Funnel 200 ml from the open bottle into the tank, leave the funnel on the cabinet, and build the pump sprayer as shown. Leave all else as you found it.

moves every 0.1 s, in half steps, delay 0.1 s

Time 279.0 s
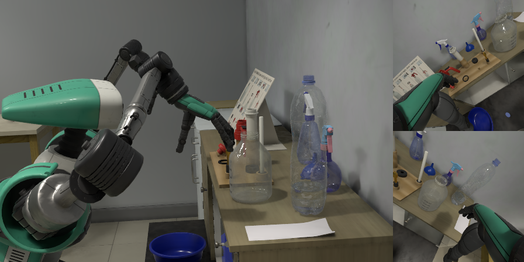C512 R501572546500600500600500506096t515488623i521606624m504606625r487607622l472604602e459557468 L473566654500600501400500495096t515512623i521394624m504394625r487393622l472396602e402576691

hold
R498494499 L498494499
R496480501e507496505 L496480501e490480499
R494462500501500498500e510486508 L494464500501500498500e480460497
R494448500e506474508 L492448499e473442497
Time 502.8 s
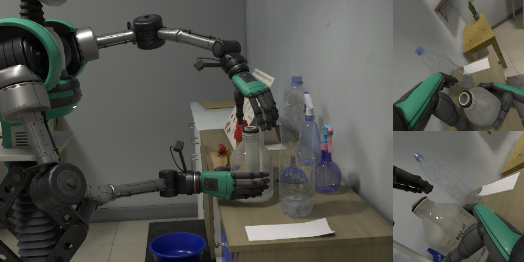C512 R531598578583500555555499417096t515485622i521609622m504609623r488608621l472605602e421583516 L534565579510599503453502588096t515512623i521394624m504394625r487394622l472398604e462504660

hold
Rt497510502l500499501
hold
hold
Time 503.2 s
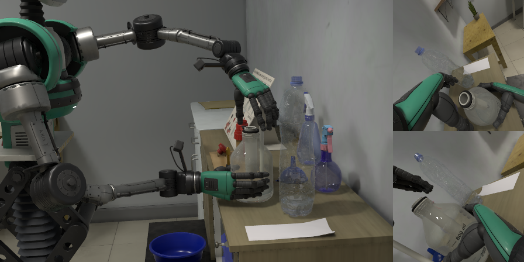C512 R531598578583500555555499417096t515485622i521609622m504609623r488608621l472605602e421583516 L534565579510599503453502588096t515512623i521394624m504393625r487394622l472396602e462504660

hold
hold
hold
hold
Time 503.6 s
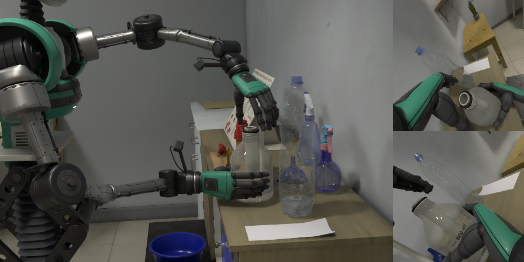C512 R531598579583500555555500417096t515486622i521609622m504609622r488608621l472606601e421583516 L534565579510599503453502588096t515512623i521394624m504393625r487394622l472395602e462504660

hold
hold
hold
hold
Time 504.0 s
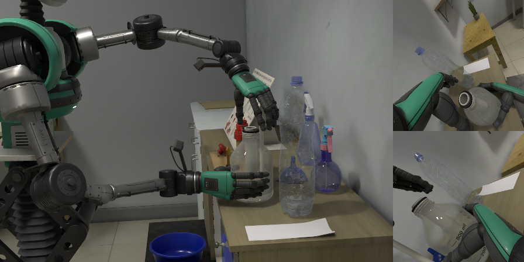C512 R531598579583500555555500417096t515486622i521609622m504609622r488608621l472606601e421583516 L534565579510599503453502588096t515512623i521394624m504393625r487394622l472395602e462504660

hold
hold
hold
hold
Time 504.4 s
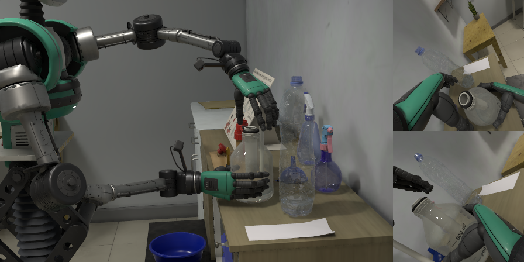C512 R531598579583500555555500417096t515486622i521609622m504609622r488608621l472606601e421583516 L534565579510599503453502588096t515512623i521394624m504393625r487394622l472395602e462504660

hold
hold
hold
L509494522500492500500t500494501i500505501m500502500r500501500l500501501
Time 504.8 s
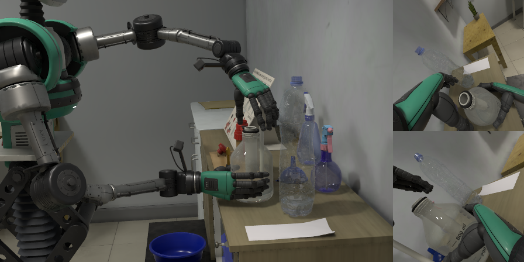C512 R531598579583500555555500417096t515486622i521609622m504609622r488608621l472606601e421583516 L534565579510599503453502588096t515512623i521394624m504393625r487394622l472395602e462504660

L518490549498482502500t500487501i500512501m500508500r500507500l500505503
L527486577498472504500t500483501i500515501m500513500r500511500l500509505e487484540
L531488595496468506500t500486500i500513500m500513500r500511500l500509505e482480545
L526490609496464506500t500494500i500505500m500513500r500511500l501510504
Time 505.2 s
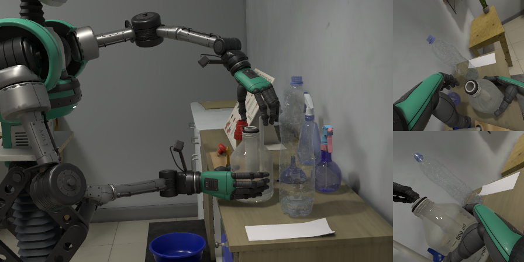C512 R531598578583500555555500417096t514486622i521609622m504609622r488608621l472606601e421583516 L538563591508600503441503580078t515498624i521407625m504403625r487402622l472402606e460502665

L520496615496464508500t500496500i500505500m500505500r500510500
L512500614498464508500m500505500r500504500l500505501
L504508616500464506500t500495500i500502500m500499500r500504500e468488557
L500510614500464506500t500491500i500503500m500501500e462482555
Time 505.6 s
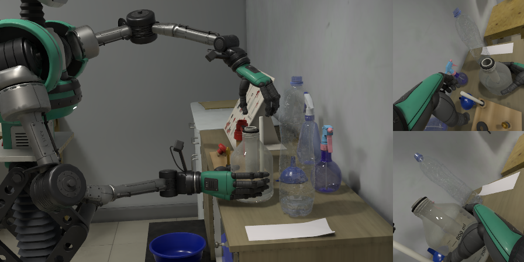C512 R531598578583500555555500417096t514486622i521609622m504609622r488608621l472606601e421584515 L540563615503600501422501562065t515492624i521414625m504412625r488412622l473414610e454500677

L496512614498466506500t500499500i500501500e462488553
L494516614500466506500t500502500m500503500e462496551
Rt499510502i499491503m500498500l501498501 L490520614500466504500e462500549
L490520614500466504500t500503500e460512551
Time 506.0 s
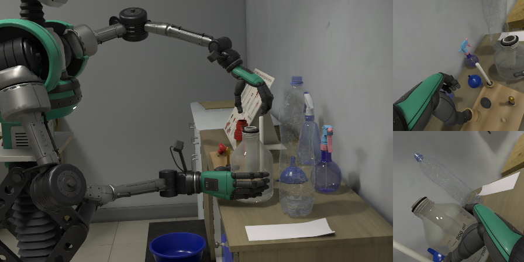C512 R531598578583500555555500417096t514486622i521609622m504609622r488608621l472606601e421584515 L539566638499600500409499541061t515490624i521415625m504413625r488414622l473416611e446497688

L488522614500468504500e462522549
L488524612502468502500e460528547
L490524612502466500500
L494522610502466498500
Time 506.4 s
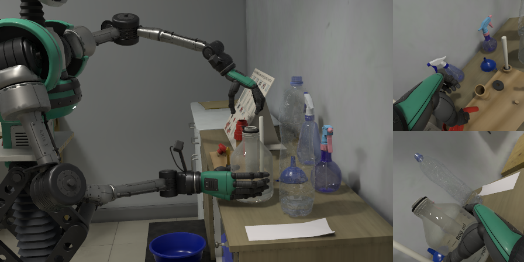C512 R531598578583500555555499417096t515486622i521609622m504609622r488608621l472606601e421583515 L535571662498600500402498518062t515492624i521415625m504414625r488414622l473416611e438501698

L498520606500468498500
L501518586500476498500
L504512562502482498500e486518514
L503504530502490498500
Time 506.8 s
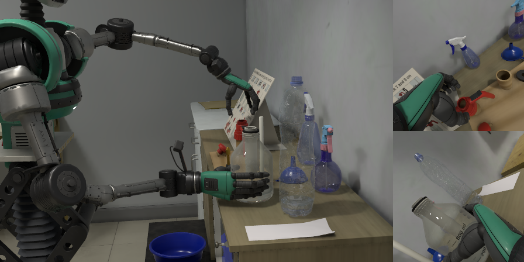C512 R531598578583500555555499417096t515486622i521609622m504609622r488608621l472606601e421584515 L535575682499600499400499498062t515492624i521415625m504414625r488414622l473416611e432505703

L500500510
hold
hold
L500500500
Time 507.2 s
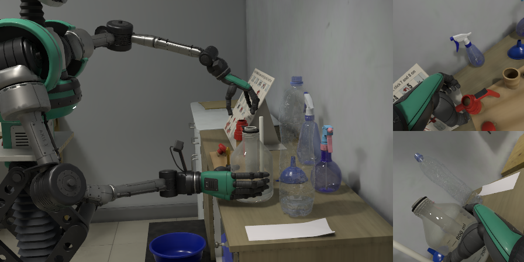C512 R531598578583500555555499417096t515486622i521609622m504609622r488608621l472605601e421583516 L535575684500600500400500494062t515492624i521415625m504414625r488414622l473416611e431507704

hold
L500502500
L500516496504500500500
L500530496508500500500
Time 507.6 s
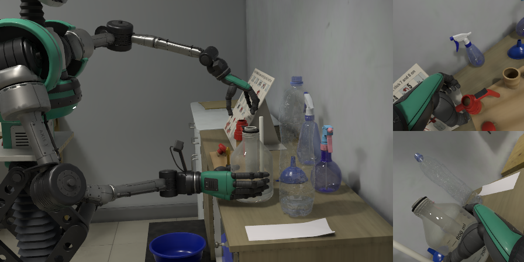C512 R531598578583500555555499417096t515486622i521610622m504609622r488608621l472605601e421583516 L535576684500600500400500494062t515492624i521415625m504414625r488414622l473416611e431507704

L498536496508500500500
Ri500490503l499499501 L498534498
L500530500502500498500
L500530502
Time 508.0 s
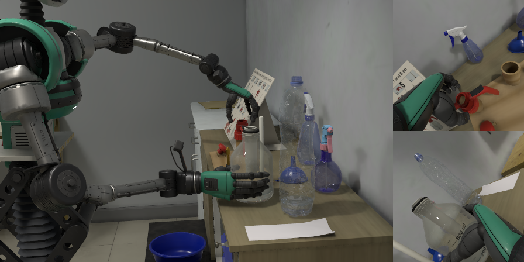C512 R531598578583500555555499417096t515486622i521610622m504609622r488608621l472606601e421583516 L535583684499600505400500494062t515492624i521415625m504414625r488414622l473416611e433508703

L500528500
L500526500
L500516500
hold
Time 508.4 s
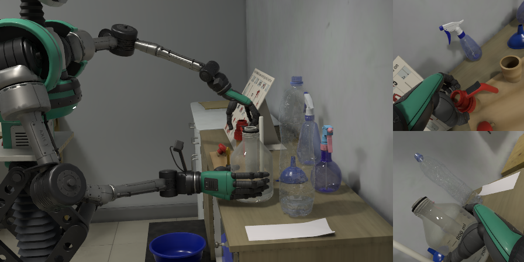C512 R531598579583500555555499417096t515486622i521609622m504609622r488608621l472606601e421583516 L535589684500600505400500494062t515492624i521415625m504414625r488414622l473416611e434510702

hold
Lt500496500i500503500m500503500r500502500
Lt500494500i500505500m500505500r500505500l499498499
Li500505500l499498499
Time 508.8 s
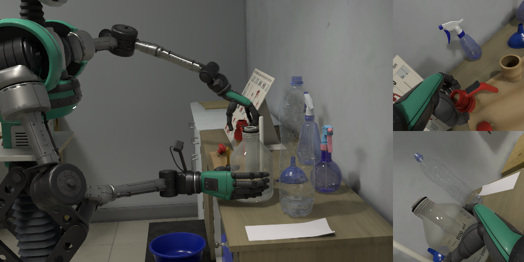C512 R531598579583500555555499417096t515486622i521609622m504609622r488608621l472606601e421583516 L535589684500600505400500494059t515490624i521416625m504416625r488415622l473416611e434511702

Lt500495500i500505500m500505500r500505500l499498499
Lt500496500i500505500m500505500r500505500l499497498
Lt500496500i500505500m500505500r500505500l499497498
Lt500496500i500505500m500505500r500505500l499492498
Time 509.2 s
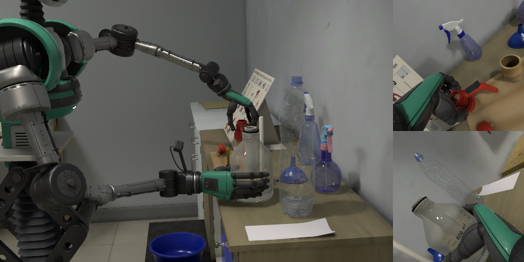C512 R531598579583500555555499417096t515486622i521609622m504609622r488608621l472606601e421583516 L535589684500600505400500494047t515484624i521423625m504422625r488421622l473417611e434511702

Lt500496500i500505500m500505500r500505500
Li500505500m500505500r500506500
Lt500496500i500505500m500505500r500506500
Lt500501500i500501500m499500500r500506500
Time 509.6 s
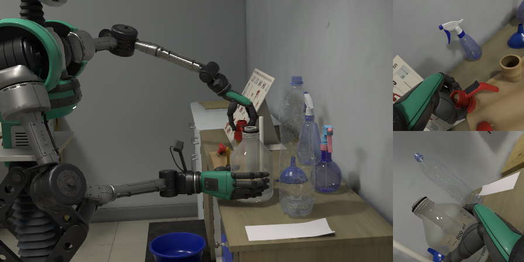C512 R531598579583500555555499417096t515486622i521609622m504609622r488608621l472606601e421583516 L535589684500600505400500494039t515481624i521428625m504427625r488428622l472410609e434511702

Lt501485497i500507498m500503499
Lt503469491i500514496m500507497l500501500
Lt503464488i499518495m501509497
Lt502473492i499514496l500501500
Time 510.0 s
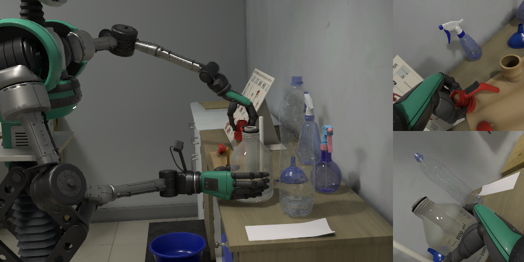C512 R531598579583500555555499417096t515486622i521609622m504609622r488608621l472606601e421583516 L535589684500600505400500494036t515478624i521428625m504427625r488432622l472411609e434511702

Li499517496m500512497r500501500l500502501
hold
Lt503474492
Ll501500500
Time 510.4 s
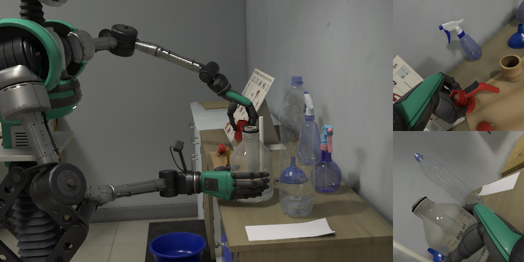C512 R531598579583500555555499417096t515486622i521609622m504609622r488608621l472606601e421583516 L535589684500600505400501494035t515477624i521428625m504426626r488433622l472412610e434511702

L500496500
L500478500
Rm499498501l501498501 L500454498e494478504
L500436494t503472491i499518495m501513496l500499500
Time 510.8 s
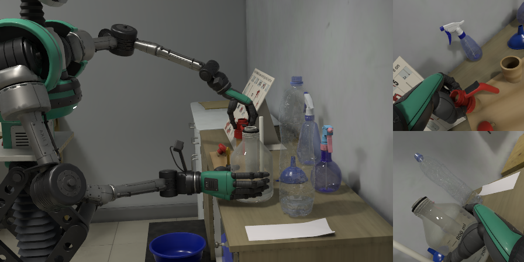C512 R531598579583500555555499417096t515486622i521609622m504609622r488608621l472606601e421583516 L535586684500600505400500494035t515477624i521428625m503426626r488433622l473412610e433510703

L498430492502498500500
L498426486502494500500
Rl500499500 L499422478502490498500t504468489i499520494m501514495
L499414460504482496500t504464486i499522493m501515494
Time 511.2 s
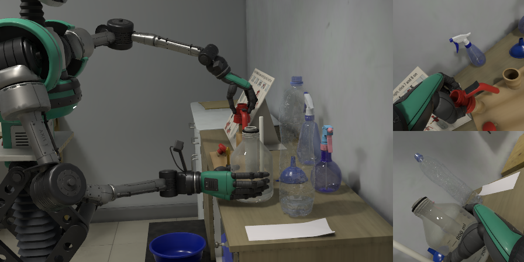C512 R531598579583500555555499417096t515486622i521610622m503609623r488608621l472605602e421583516 L535572682501600506400501492035t515477624i521428625m503426626r488433622l473412610e431505703

Rm500498500l500501500 L500410444506476496500t505463485i499523492m501516494e515458478
L501412424504472496500t505461485i499525492m501518494r500502500e525452467
L499424412500472496500e531454459
L497436402496472496500e536460453
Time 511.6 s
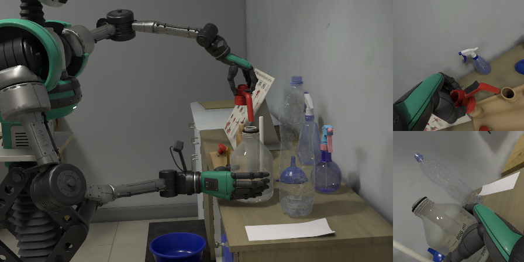C512 R531598579583500555555500417096t514486622i521610622m504609622r488609621l472606601e421583516 L535554670503600509403505474034t515477624i521429625m503426626r488434622l473412610e434498700

L495450396494474496500e540464445
L496462392492474498500e542470439
L496470388490476498500e542472433
L496480386488476500500
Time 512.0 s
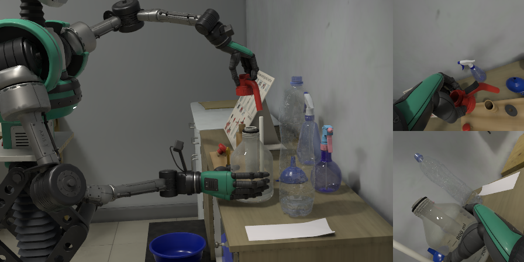C512 R531598578583500555555500417096t514486622i521610622m504609622r488609621l472606601e421583516 L535544648505600505410506456034t515477624i521429625m503426626r488435622l473412610e442490689

L496488386488478500500
L494498386490478502500
L494502386492480502500e539494411
L494508386492480502500e535498405
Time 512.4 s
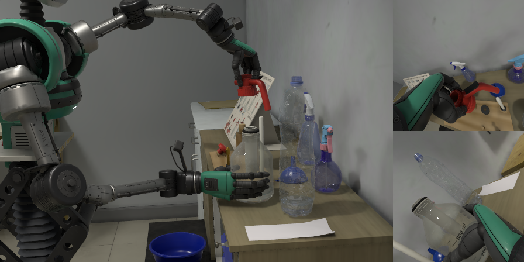C512 R531598578583500555555500417096t514486622i521610622m504609622r488609621l472606601e421583516 L535543624505600498419503442034t515477624i521429625m503426626r488435622l473412610e451487674

L492514386494478502500e531506399
L490524388496478504500e528516393
L490528388498480504500
L492534394502480504500
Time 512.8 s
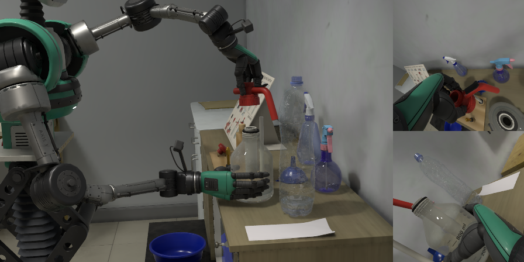C512 R531598578583500555555500417096t514486622i521610622m504609622r488609621l472606601e421583516 L534546601503600495429499430034t515477624i521429625m503426626r488435622l473412610e459488653

Rm501498501l499499501 L491540400506480504500e512564378
L493536420508484502500e503568398
L492528442506488502500e497556420
L497512472
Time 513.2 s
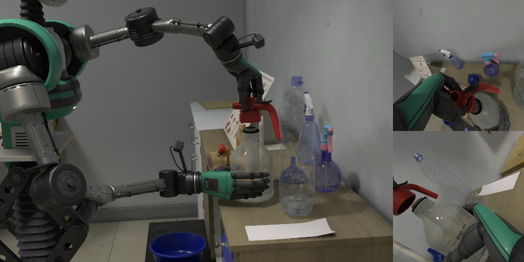C512 R531598578583500555555500417096t515486622i521610622m504609623r488609621l472606601e421583516 L533554582500600499439500421034t515477624i521429625m503426626r488435622l473412610e462500630

L498506492
L500498502
L500498502500500500500
Rl500498501
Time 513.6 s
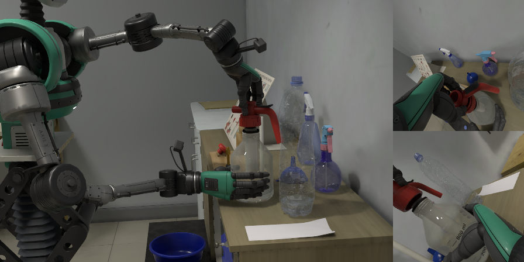C512 R531598578583500555555500417096t515486622i521610622m504609623r488609621l472606601e421584515 L533555579500600500440500420034t515477624i521429625m503426626r488435622l473412610e461503624

hold
hold
hold
Rl500501500
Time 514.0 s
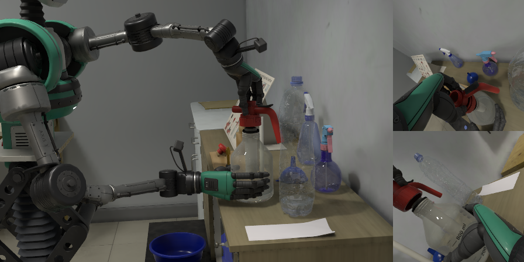C512 R531598578583500555555500417096t515486622i521610622m504609623r488609621l472605601e421584516 L533555579500600500440500420034t515477624i521429625m503426626r488435622l473412610e461503624

hold
Rm500498500l500499501 L500504496504500500500
Rl501497502 L502514492508500502500t505462485m501519493
L500520490510500504500
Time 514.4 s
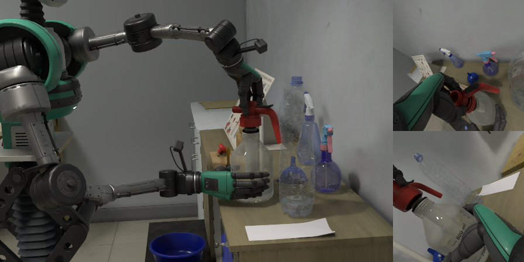C512 R531598578583500555555500417096t515486622i521610622m504609623r488609621l472606601e421583515 L533556579500600502440501420034t515477624i521429625m503426626r488435622l473412610e461504623

L500522494e495526478
L500520500e502524496
L500518502e504520502
L500512502
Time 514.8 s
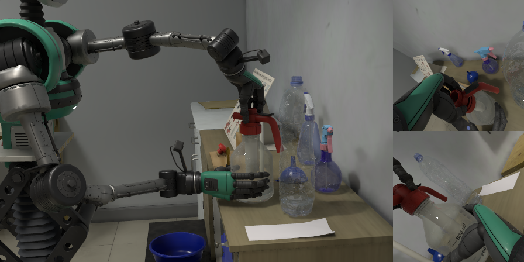C512 R531598578583500555555500417096t515486622i521610622m504609623r488609621l472606601e421584516 L533560578498600505440503420034t515477624i521429625m503426626r488435622l473412610e460509618

L498508500
hold
hold
L500502498498514502500
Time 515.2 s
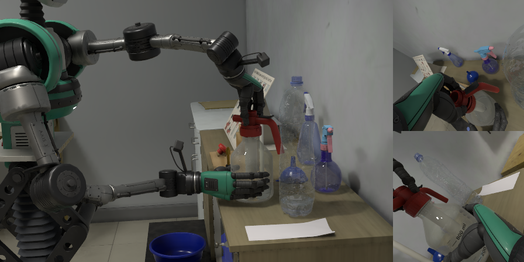C512 R531598578583500555555500417096t515486622i521610622m504609623r488609621l472606601e421584516 L533562578498600506440503420034t515477624i521429625m503426626r488435622l473412610e460510618

L498502498498530502500e516504551
L496502500498548502500e523514577
L496502500498560500500
L496500500498566500500
